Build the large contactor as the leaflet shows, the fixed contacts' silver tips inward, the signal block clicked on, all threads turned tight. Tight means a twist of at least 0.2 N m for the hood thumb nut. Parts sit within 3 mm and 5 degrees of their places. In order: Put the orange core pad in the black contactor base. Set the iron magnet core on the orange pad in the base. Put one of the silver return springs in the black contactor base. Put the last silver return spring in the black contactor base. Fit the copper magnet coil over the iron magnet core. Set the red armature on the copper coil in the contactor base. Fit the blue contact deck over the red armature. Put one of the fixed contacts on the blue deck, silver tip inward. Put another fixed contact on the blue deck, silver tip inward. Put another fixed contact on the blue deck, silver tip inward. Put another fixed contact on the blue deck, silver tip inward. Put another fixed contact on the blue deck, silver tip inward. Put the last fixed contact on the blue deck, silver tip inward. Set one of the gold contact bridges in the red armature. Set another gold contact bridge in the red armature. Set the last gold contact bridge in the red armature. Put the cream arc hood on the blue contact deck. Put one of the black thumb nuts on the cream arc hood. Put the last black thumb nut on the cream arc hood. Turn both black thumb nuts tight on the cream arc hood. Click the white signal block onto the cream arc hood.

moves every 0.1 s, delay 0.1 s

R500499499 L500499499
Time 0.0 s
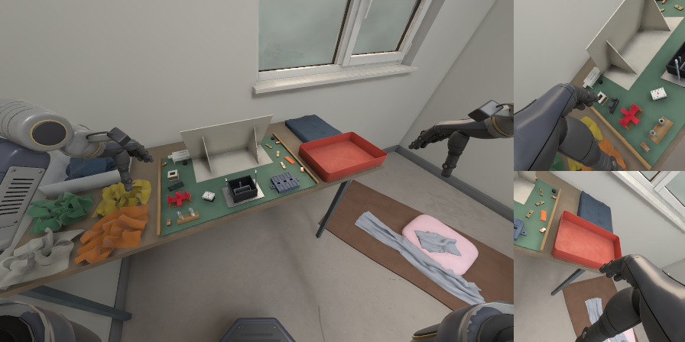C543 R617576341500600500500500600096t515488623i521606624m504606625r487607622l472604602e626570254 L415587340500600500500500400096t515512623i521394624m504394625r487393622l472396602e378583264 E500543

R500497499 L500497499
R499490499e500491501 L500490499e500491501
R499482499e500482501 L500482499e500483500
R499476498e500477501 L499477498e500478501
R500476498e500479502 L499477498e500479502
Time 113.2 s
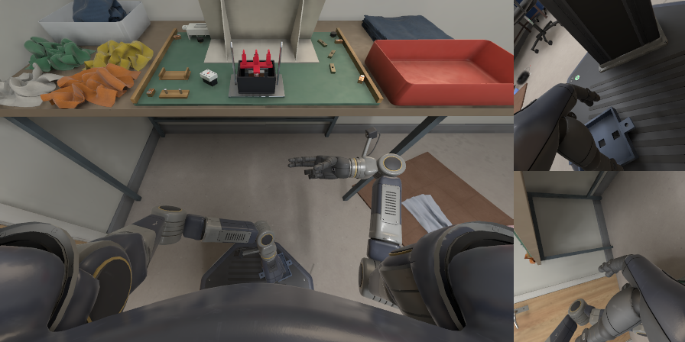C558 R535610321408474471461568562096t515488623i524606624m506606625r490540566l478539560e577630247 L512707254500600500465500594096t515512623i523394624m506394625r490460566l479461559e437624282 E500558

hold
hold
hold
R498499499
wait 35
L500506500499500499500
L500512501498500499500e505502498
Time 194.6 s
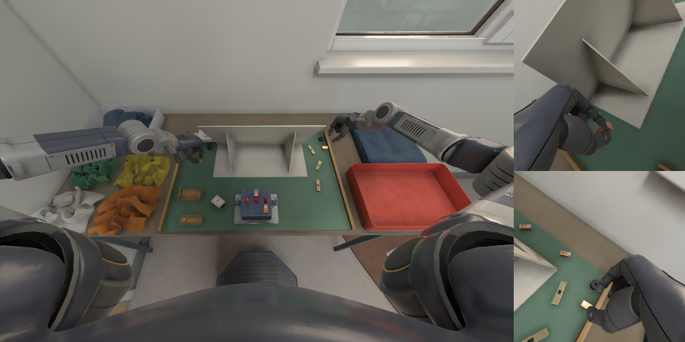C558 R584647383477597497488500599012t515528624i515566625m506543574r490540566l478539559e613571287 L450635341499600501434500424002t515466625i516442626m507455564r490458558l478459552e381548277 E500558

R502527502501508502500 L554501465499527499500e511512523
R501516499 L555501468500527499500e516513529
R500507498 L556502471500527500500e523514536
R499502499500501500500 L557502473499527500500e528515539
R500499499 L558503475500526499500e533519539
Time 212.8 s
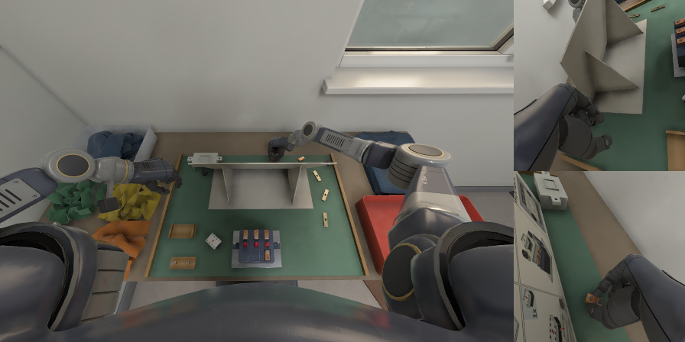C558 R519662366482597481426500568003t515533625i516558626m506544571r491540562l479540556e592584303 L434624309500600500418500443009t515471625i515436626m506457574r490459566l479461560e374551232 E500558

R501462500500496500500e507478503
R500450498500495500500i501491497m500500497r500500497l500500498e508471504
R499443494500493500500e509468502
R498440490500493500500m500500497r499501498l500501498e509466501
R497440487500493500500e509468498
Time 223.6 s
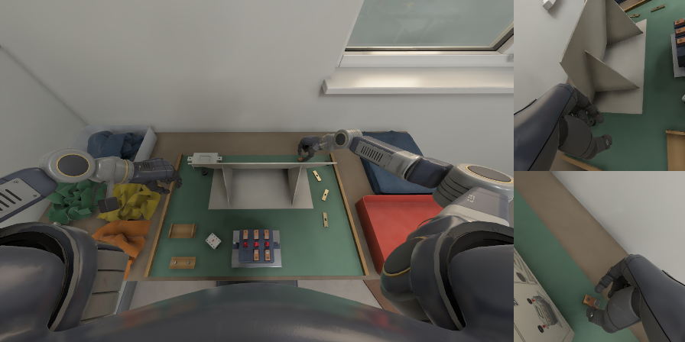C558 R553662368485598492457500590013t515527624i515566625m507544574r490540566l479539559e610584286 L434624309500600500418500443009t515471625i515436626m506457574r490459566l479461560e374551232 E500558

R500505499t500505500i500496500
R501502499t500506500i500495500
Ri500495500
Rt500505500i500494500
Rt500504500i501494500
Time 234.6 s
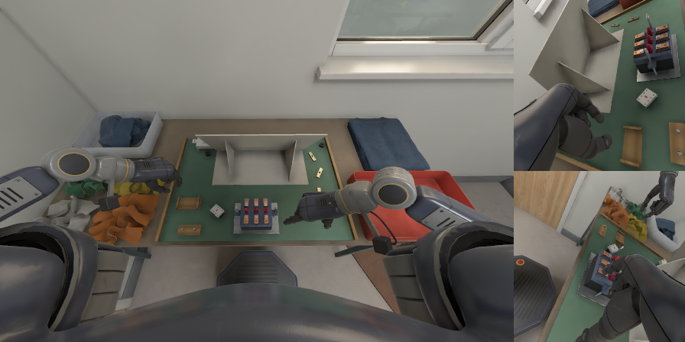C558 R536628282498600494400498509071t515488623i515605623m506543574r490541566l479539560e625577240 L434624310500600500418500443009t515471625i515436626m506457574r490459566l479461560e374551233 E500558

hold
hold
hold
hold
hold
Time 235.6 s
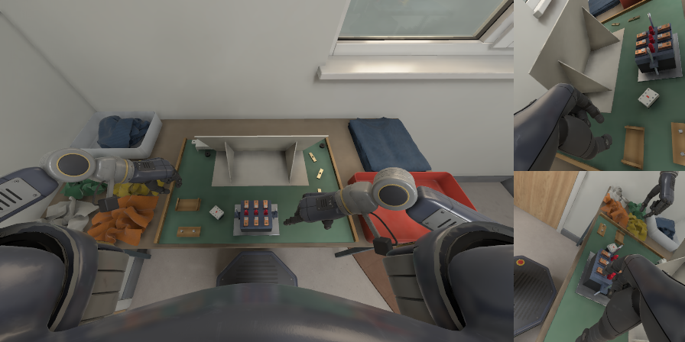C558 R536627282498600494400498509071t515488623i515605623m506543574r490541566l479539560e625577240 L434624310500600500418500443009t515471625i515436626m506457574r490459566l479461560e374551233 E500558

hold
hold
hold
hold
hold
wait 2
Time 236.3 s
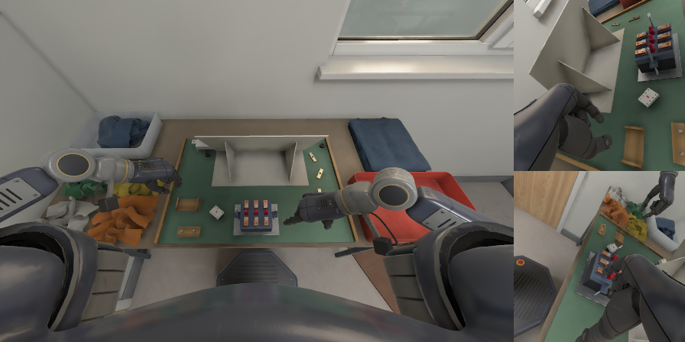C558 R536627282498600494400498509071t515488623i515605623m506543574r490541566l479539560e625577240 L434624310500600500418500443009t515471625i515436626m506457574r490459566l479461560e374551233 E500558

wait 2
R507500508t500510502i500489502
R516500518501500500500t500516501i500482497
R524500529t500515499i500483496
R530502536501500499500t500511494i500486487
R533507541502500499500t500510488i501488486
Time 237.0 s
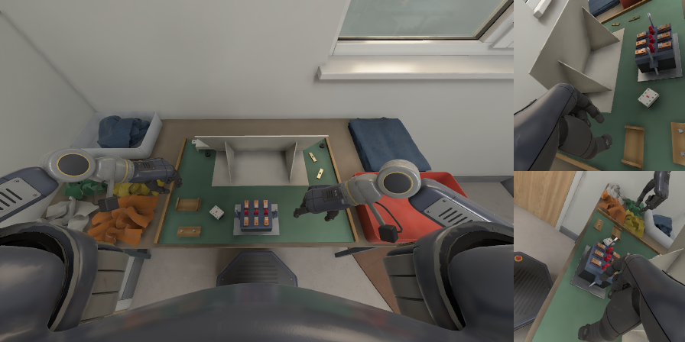C558 R544628292498600495400498509046t515504624i515587621m506543574r490541566l479539560e625577242 L434624310500600500418500443009t515471625i515436626m506457574r490459566l479461560e374551233 E500558

R535513543t501511484i501489488e499504515
R533522541502501499500t501510487i501490494e498507516
R530532537t501512493i501491499e496512516
R524543528502500499500t501510497i501495500e493519513
R518549520502500499500t500504499i500496500e492522510
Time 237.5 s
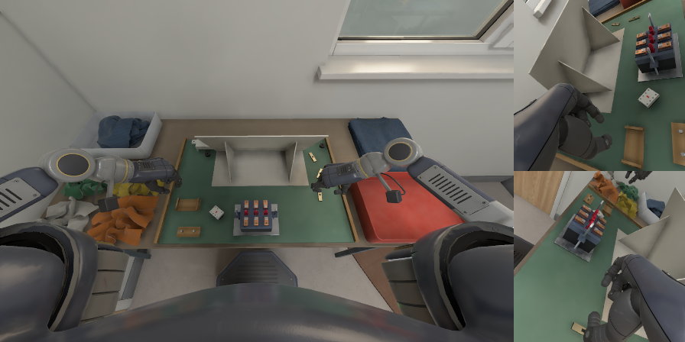C558 R562640314499600498401499510021t516520607i517569608m506543574r490541566l479539560e623583249 L434624310500600500418500443009t515471625i515436626m506457574r490459566l479461560e374551232 E500558

R510546511502500499500t500501500i500498500e492521506
R504538504e492518503
R501526501t500503500e494512501
R500515500t500502500e497507500
R500507499t500502499i500497499m500500499r500500499l500500499e499503500
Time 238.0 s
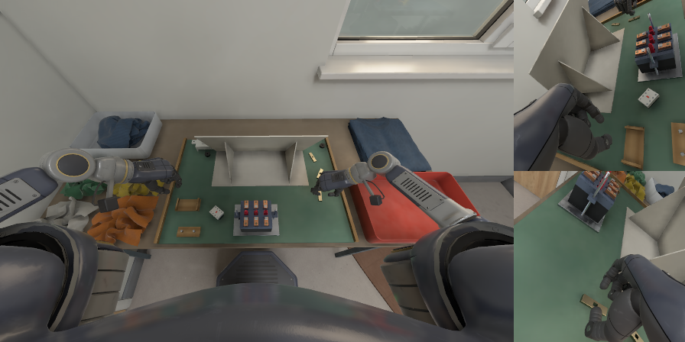C558 R565661319500600499400500510016t517524606i517567608m506543574r490541566l479539560e620592252 L434624310500600500418500443009t515471625i515436626m506457574r490459566l479461560e374551232 E500558

Rt501502500i500499500m500501500r500499500l500499500
Ri500498499r500500499l500500499
Ri500501500m500500501r500500501l500500501
hold
hold
R500505500501501500500
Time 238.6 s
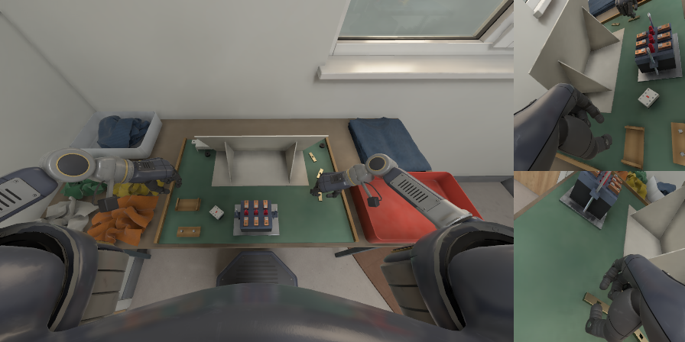C558 R566662319500600500400500510013t517527606i518566607m506543574r490540567l478539560e620592252 L434624310500600500418500443009t515471625i515436626m506457574r490459566l479461560e374551232 E500558

R499510500
R499511500r500500499
R500511499
R500508499
R500505499t500504500i500496500
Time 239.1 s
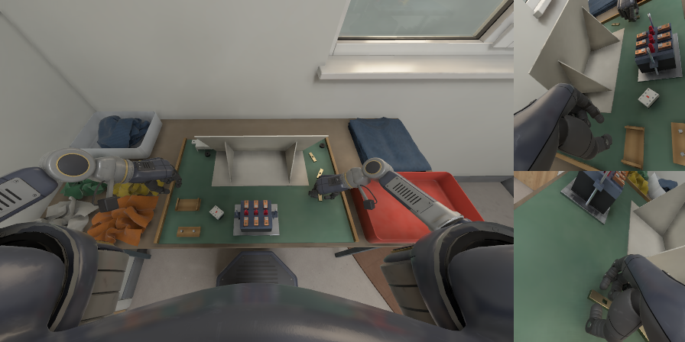C558 R565668319500600500401500511013t517527606i518566607m506543574r490540566l478539560e618595251 L434624310500600500418500443009t515471625i515436626m506457574r490459566l479461560e374551232 E500558

Rt500505500
Ri500496500
Rt500503500i501495500
hold
Rt500502500i501495500
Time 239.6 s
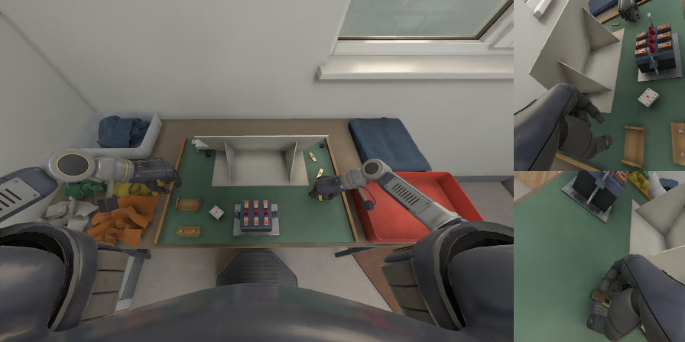C558 R565668319500600500401500511004t517533606i518560608m506543574r490540566l478539560e618595251 L434624310500600500418500443009t515471625i515436626m506457574r490459566l479461560e374551232 E500558

Rt500502500i500495500
Rt500499500i499500500
Rt500502498i500497498m500500499r500500499l501500499
Rt501506496i501494496m500500497r500500497l501500497
R500499499t501508495i502492495
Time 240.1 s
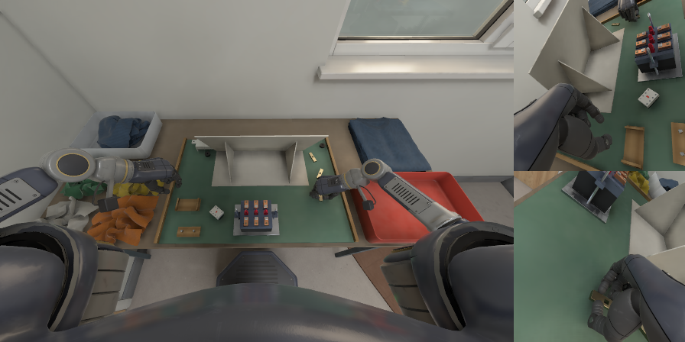C558 R565668319500600500401500511003t518533606i518558608m506543573r490540565l479539559e618595251 L434624310500600500418500443009t515471625i515436626m506457574r490459566l479461560e374551233 E500558

R500493499t501508496m500500497r500500497l501500497
R500485499t501510496i502490495m500500497r500500497l501500497
R497473498500499500500m500500497e507486501
R493462497i501489495m500500497r500500497l500500498e509481501
R484454493500498500500m500500497r500501497l500500498e509479502
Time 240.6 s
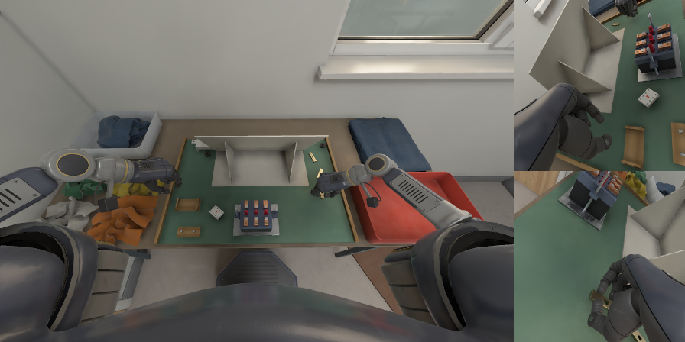C558 R564657319500600500400500510002t518533607i518558608m506543568r490540561l479539555e621590251 L434624310500600500418500443009t515471625i515436626m506457574r490459566l479461560e374551232 E500558

R475450488500497500500e508479504
R463455484500497500500t500510494m500500497r500501497l500501498e506482509
R454464481500498500500e503487515
R448475478500498500500e499491523
R446483477500497501500i502490494m500501498r499501499l500501499e495496529
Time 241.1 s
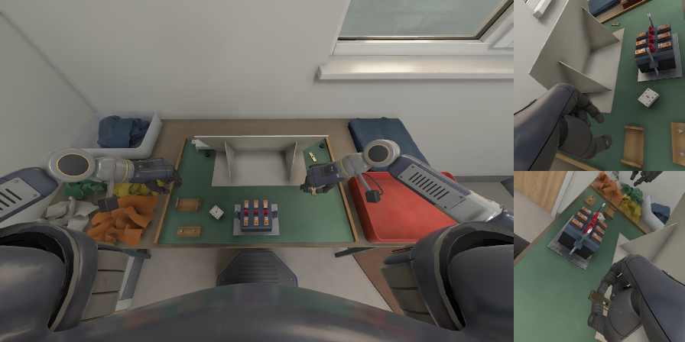C558 R542635310501600501400501505002t518533607i518558608m506543565r490541557l479540552e623581258 L434624310500600500418500443009t515471625i515436626m506457574r490459566l479461560e374551233 E500558

R444490476500497501500e489501537
R443495476500498500500e483505545
R442500476500498501500m500501499r500502499l500501499e475509549
R444504476500498501500
R453509480500498501500
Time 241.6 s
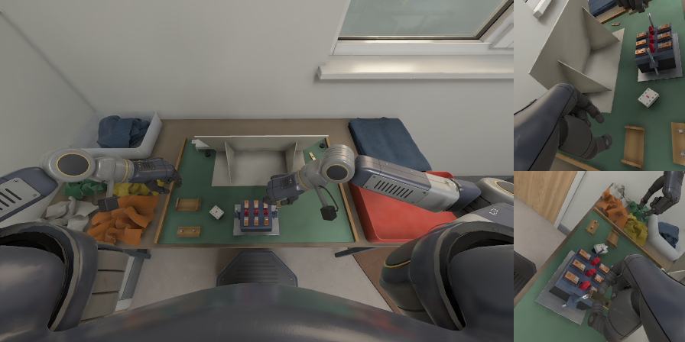C558 R511634297501600500400501500003t518533607i518558608m506545563r490543556l478542551e612584283 L434624310500600500418500443009t515471625i515436626m506457574r490459566l479461560e374551232 E500558

R465512485
R481513491500499500500
R494512495
R500507498
R501502499
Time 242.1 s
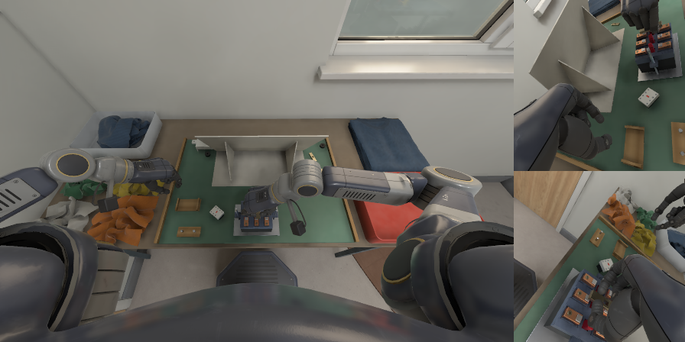C558 R501640293501600500400501498003t518533607i518558608m506545563r490543556l478542551e604590290 L434624310500600500418500443009t515471625i515436626m506457574r490459566l479461560e374551232 E500558

hold
hold
R500500500501500501500
R499502501502500503500
R499503501503500503500
R499503501502500502500
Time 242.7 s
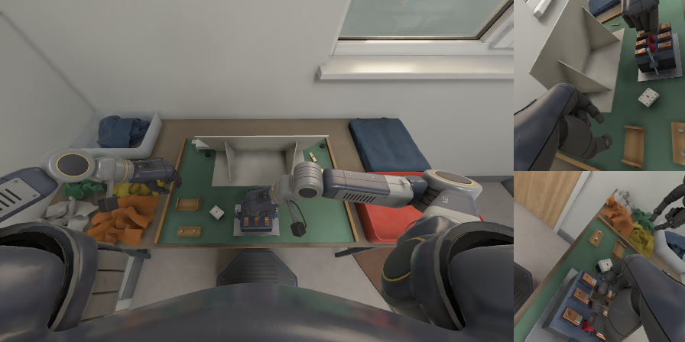C558 R500641294497600503400497498003t518533607i518558608m506545563r490543556l478542551e604592288 L434624310500600500418500443009t515471625i515436626m506457574r490459566l479461560e374551232 E500558

R499503501
R499503502
R499502501
R500502499
R501503498
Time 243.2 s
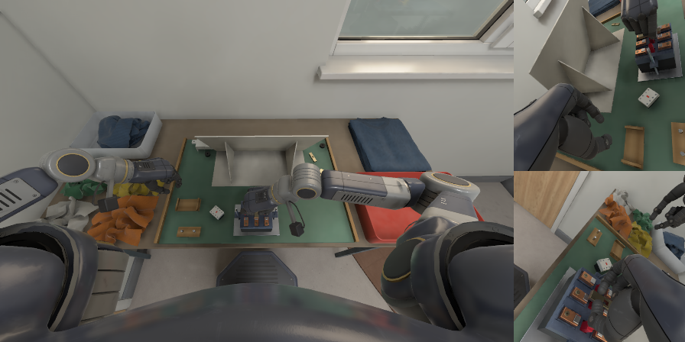C558 R499643295497600503400497497003t518533607i518558608m506545563r490543556l478542551e604593288 L434624310500600500418500443009t515471625i515436626m506457574r490459566l479461560e374551232 E500558

R501503499
R501503499
R501504499
R500504499
R500502499
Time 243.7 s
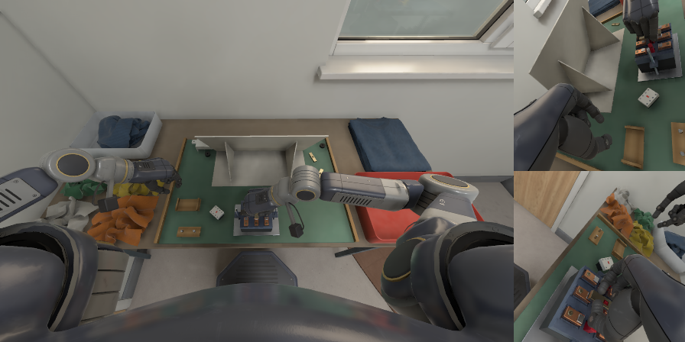C558 R499645295497600503400497498003t518533607i518558608m506545563r490543556l478542551e604594287 L434624310500600500418500443009t515471625i515436626m506457574r490459566l479461560e374551232 E500558

R501501499
hold
hold
Rt500509496
Rt500504498i501495497
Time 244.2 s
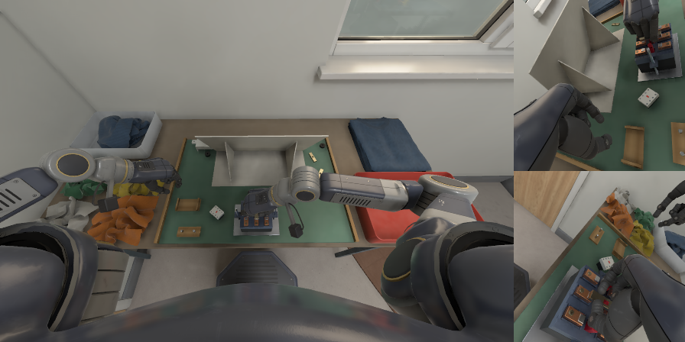C558 R499645295497600503400497498003t518533607i518558608m506545563r490543556l478542551e604594287 L434624310500600500418500443009t515471625i515436626m506457574r490459566l479461560e374551232 E500558

Rt500499500i500501500
Rt500498500i500502500
Rt500496500i499503500
Rt500495500i499505500
Rt500497500i499506500m500499504r500499502l500499501
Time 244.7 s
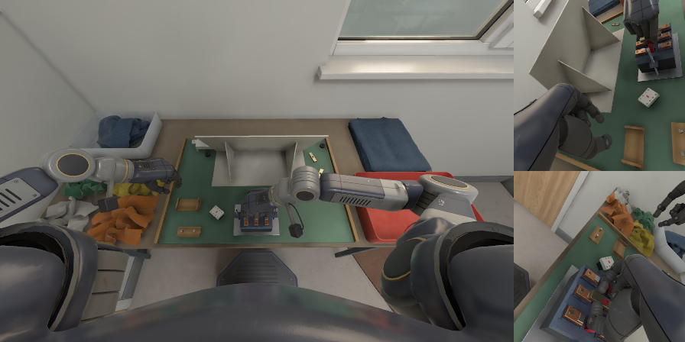C558 R499645295497600503400497498009t518529607i518561608m506545563r490543556l478542551e604594287 L434624310500600500418500443009t515471625i515436626m506457574r490459566l479461560e374551232 E500558

Rt500499500m500499506r500498506l501498505
R500499499t500501500i500502500r500498504l500498504
R500493499m500500506r500498507l501498504
R501485499m500500505l501499504
R507479501500502500500m500499505r500499505
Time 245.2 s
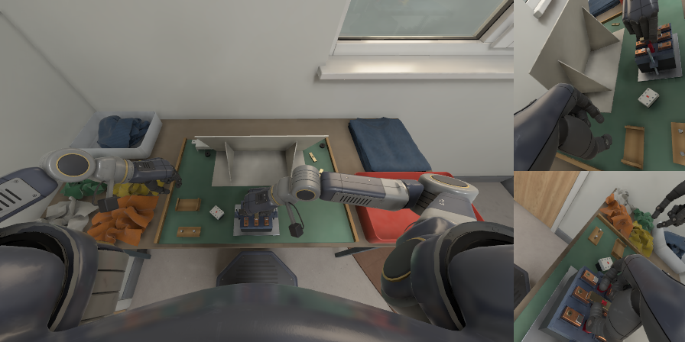C558 R499642295497600503400497498010t518529607i518565608m506544571r490540563l478539556e604593288 L434624310500600500418500443009t515471625i515436626m506457574r490459566l479461560e374551232 E500558

R516477503500504500500t500499500i500501500r500500502l500501503
R530480508500505500500t500498500i500502499r500500501l500500502e525479481
R543486515500507499500
R550492519499508499500
R552497522499508500500
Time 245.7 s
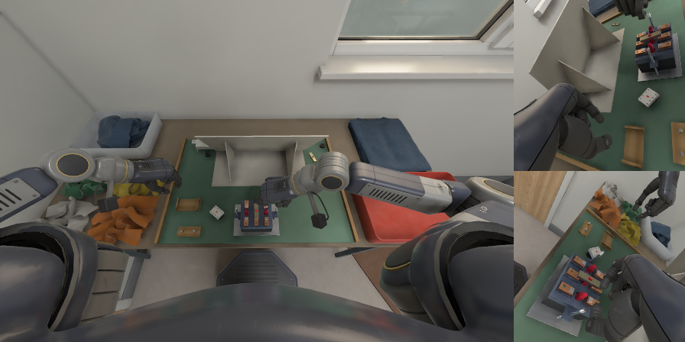C558 R517633301498600503400498509013t518527607i518567607m506543574r490540566l479539560e618582274 L434624310500600500418500443009t515471625i515436626m506457574r490459566l479461560e374551232 E500558

R551500525499508500500
R549502526499508499500
R548504528499508499500e507495475
R546506531500509499500e504497483
R544509533500509499500e501501491
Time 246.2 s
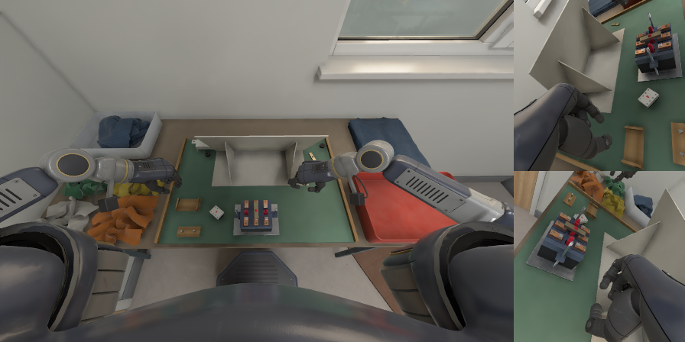C558 R545635317499600502403498525013t518527607i518567607m506543574r490540566l479539560e624579256 L434624310500600500418500443009t515471625i515436626m506457574r490459566l479461560e374551233 E500558

R542511534499508499500e499504499
R539515535499508499500e498506504
R536520536500508499500e495510510
R531528535500508499500e493512514
R524535532500508500500e491515516
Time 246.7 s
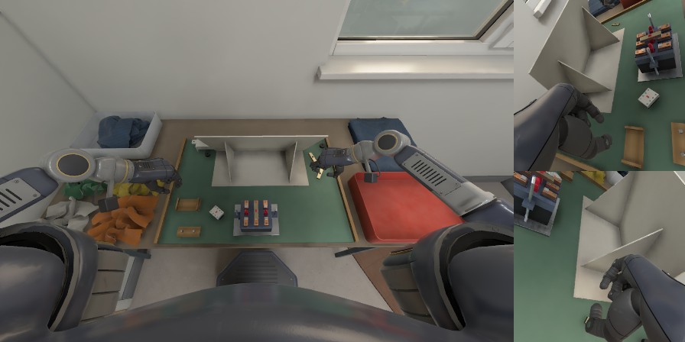C558 R566645337499600501408499540013t518527607i518567607m506543574r490540566l479539560e622584259 L434624310500600500418500443009t515471625i515436626m506457574r490459566l479461560e374551232 E500558

R515536525500507500500
R507534516500506499500
R502526508500504499500
R499516503500502499500
R499508500501501499500
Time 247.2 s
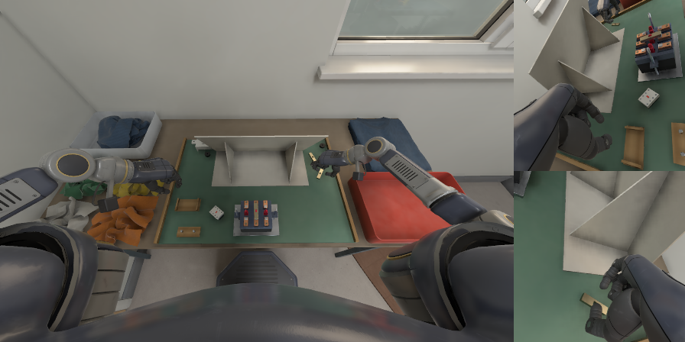C558 R570661345500600499412500548013t518527607i518567607m506543574r490540566l479539560e617592264 L434624310500600500418500443009t515471625i515436626m506457574r490459566l479461560e374551232 E500558

hold
hold
hold
hold
R499505500
R499510500500501501500
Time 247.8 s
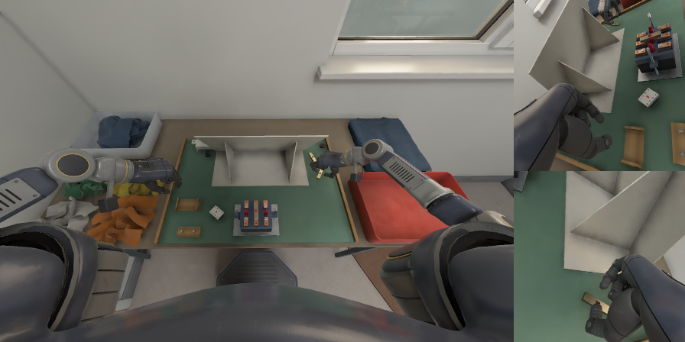C558 R570663345500600500413500549013t518527607i518567607m506543574r490540566l479539560e617593264 L434624310500600500418500443009t515471625i515436626m506457574r490459566l479461560e374551232 E500558

R499512499e497504502
R500511499
R500508499
R500506499t500504500i500496500
Rt500505500i500495500
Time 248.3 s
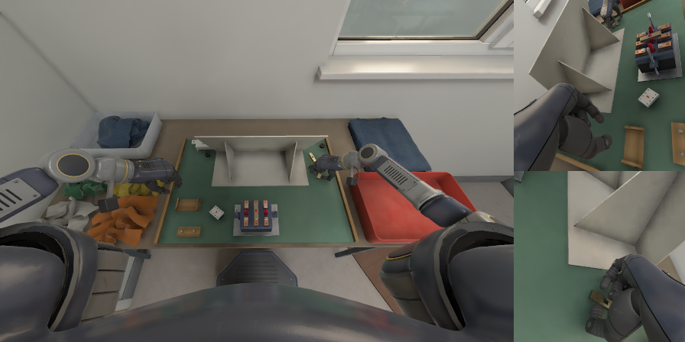C558 R569669345499600500413499549012t518528607i518566607m506543574r490540566l479539560e615596265 L434624310500600500418500443009t515471625i515436626m506457574r490459566l479461560e374551232 E500558

hold
Ri501495500
Rt500501500i501495500
Rt500501500
Rt500502500i500495500
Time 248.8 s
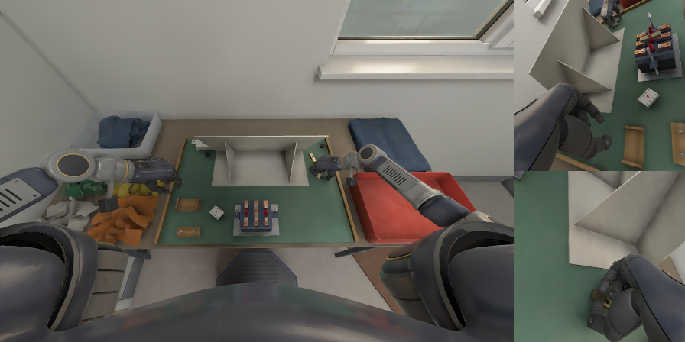C558 R569669345499600500413499549004t518532607i519559608m506543574r490540566l479539560e615596265 L434624310500600500418500443009t515471625i515436626m506457574r490459566l479461560e374551232 E500558

Rt500500499i500499499
Rt501504497i501496497m500500498r500500498l500500498
Rt501508495i502493495m500500497r500500497l501500497
R501499499t501509496i502492496m500500497
R501493498500499500500t500510496i501490496m500500497r500500497l501501497
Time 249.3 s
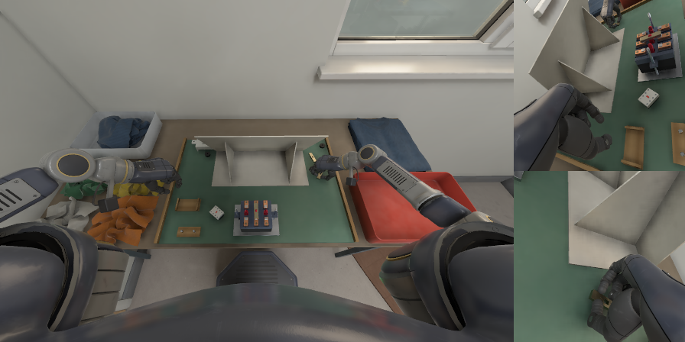C558 R569669345499600500413499549002t518533606i519558607m506543571r490540563l479539557e615596264 L434624310500600500418500443009t515471625i515436626m506457574r490459566l479461560e374551232 E500558

R501485497m500500497r500500497
R501475492500497500500i501490495m500500497l501501498
R500466487500494500500t501510495m500500497r500500497l500500498
R495457479500493500500e514477490
R487454471500492500500i502490494m500500497r500501497l500500498e514474487
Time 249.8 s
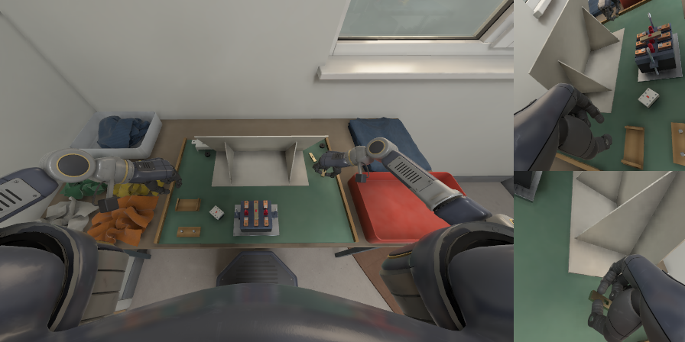C558 R569653340500600501409499542002t518533607i519558608m507543567r490540559l479540554e620588260 L434624310500600500418500443009t515471625i515436626m506457574r490459566l479461560e374551232 E500558

R478459464500491500500e511479485
R471466461500491500500e508484486
R464474459499490500500m500501498r500501499l500501499e506487491
R460480460499490500500
R456486461499491500500
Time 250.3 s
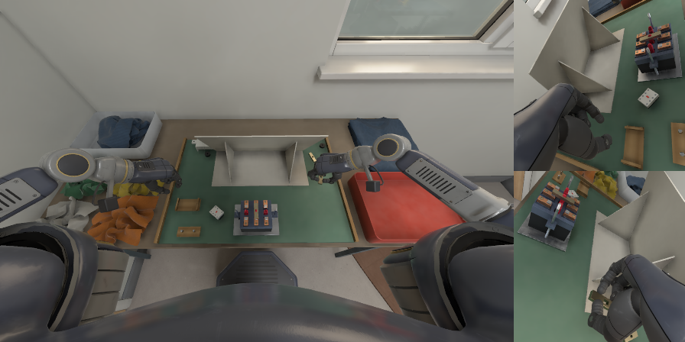C558 R552636319500600501403500525003t518533607i519558608m507544564r490541557l478541552e624579254 L434624310500600500418500443009t515471625i515436626m506457574r490459566l479461560e374551233 E500558

R453491463500491501500m500501499r499501499l500501499
R451494465500491501500e496499522
R450497467500491500500e492500534
R449500469500491500500e485506542
R449503472500491501500e479512545
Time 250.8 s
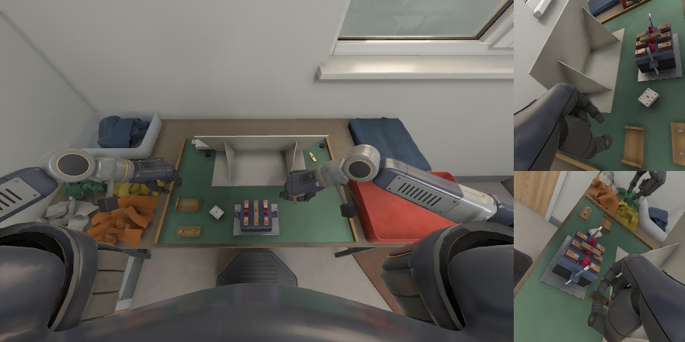C558 R524633300501600500400501508003t518533607i519558608m507545563r490542556l478542551e621579269 L434624310500600500418500443009t515471625i515436626m506457574r490459566l479461560e374551233 E500558

R457509478500492501500e476514540
R468513484500494500500
R482513491500497500500
R493512497500498501500
R498507499
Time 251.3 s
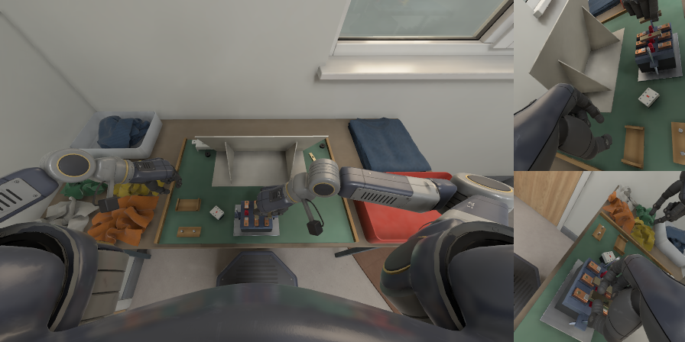C558 R509640293500600500400500498003t518533607i519558608m507545563r490542556l478542551e611586283 L434624310500600500418500443009t515471625i515436626m506457574r490459566l479461560e374551232 E500558

hold
hold
hold
R500500500500501500500
R499502502501503499500
R498503502501503499500
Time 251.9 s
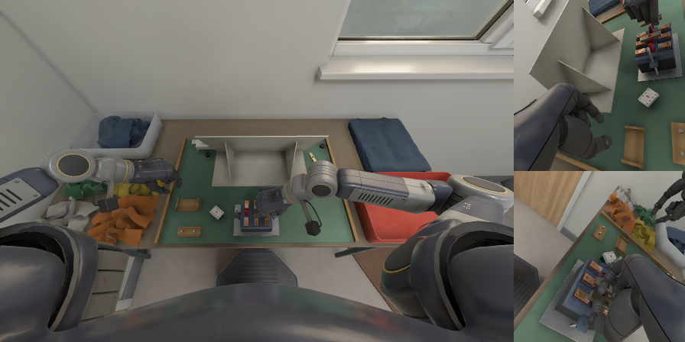C558 R509641294501600501400501500003t518533607i519558608m507545563r490542556l478542551e611587283 L434624310500600500418500443009t515471625i515436626m506457574r490459566l479461560e374551232 E500558

R498503501501502499500
R499503501
R499502501
R500502501
R500502500
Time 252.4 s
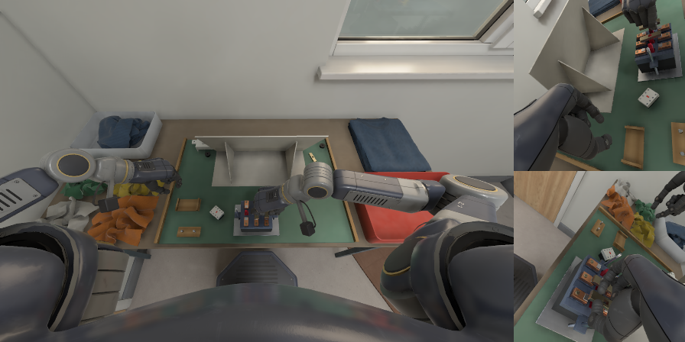C558 R508642295502600501400502501003t518533607i519558608m507545563r490542556l478542551e610589284 L434624310500600500418500443009t515471625i515436626m506457574r490459566l479461560e374551232 E500558

R501503499
R501504499
R500504499
R500503499
hold
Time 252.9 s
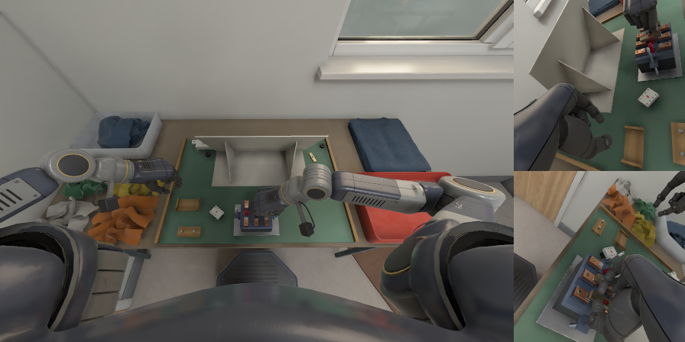C558 R508645295502600501400502501003t518533607i519558608m507545563r490542556l478542551e609590283 L434624310500600500418500443009t515471625i515436626m506457574r490459566l479461560e374551233 E500558

hold
hold
R501500500t500505498i501494497
Rt501500500i500499500
Rt500498500i500502500
Rt500497500i500503500
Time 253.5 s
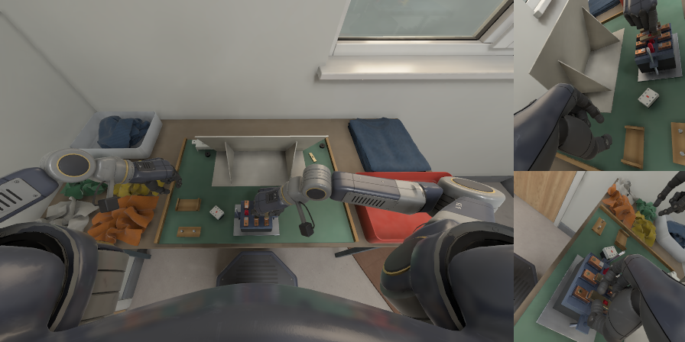C558 R508645295502600502400502502004t519533607i519558608m507545563r490542556l478542551e609590283 L434624310500600500418500443009t515471625i515436626m506457574r490459566l479461560e374551233 E500558

Rt499495500i499505500
Rt499495500i499506500m500499503r500499502l500499501
Rt499497500m500499507r501497503l500500503
Rt500501500m500498507r500499506l500499503
R500496498m500499507r500499504l501498506
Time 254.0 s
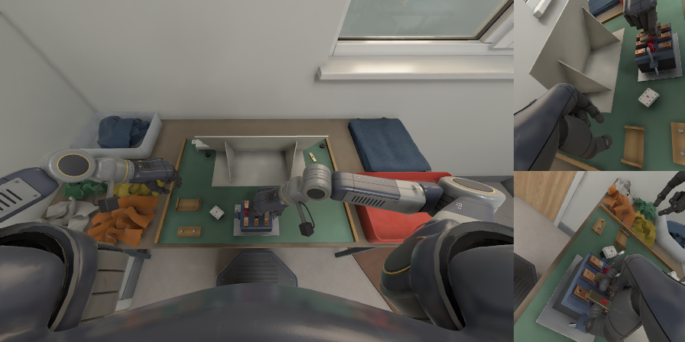C558 R508645295502600501400502502012t518527607i518564608m507544569r490540559l478541553e609589283 L434624310500600500418500443009t515471625i515436626m506457574r490459566l479461560e374551232 E500558

R500488498m500500505r500500503
R506482499r500500502l500500503
R518480498501498500500r500500502l500500502
R533481501502497500500t499498499i499502499m500500501r500500502
R548485506502496501500r500500502
